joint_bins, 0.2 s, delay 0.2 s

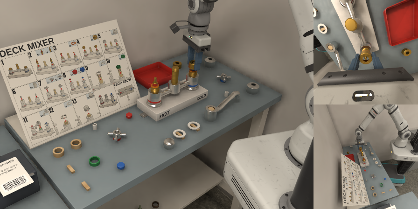R joints -13 35 102 0 43 -85, 585 124 128, -1 0 -100, 99 14 -1, 36. Torso joints 521. Camera -453 610 725, 78 -27 -57, -29 -95 4

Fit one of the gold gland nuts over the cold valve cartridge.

128 130 128 128 126 128 71 128
